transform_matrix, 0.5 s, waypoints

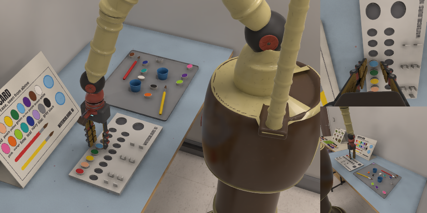R 563 90 44, 0 0 -100, -98 19 0, 42. Base. Camera 63 1256 1284, 17 -74 -65, -97 -23 1
matrix: -0.189 -0.982 0.003 0.563 -0.982 0.189 0.000 0.090 0.000 -0.003 -1.000 0.044; gripper: 0.042
base: 0.000 0.000 0.000

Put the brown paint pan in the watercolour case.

matrix: -0.307 -0.952 0.006 0.569 -0.952 0.307 -0.002 0.006 0.000 -0.006 -1.000 0.084
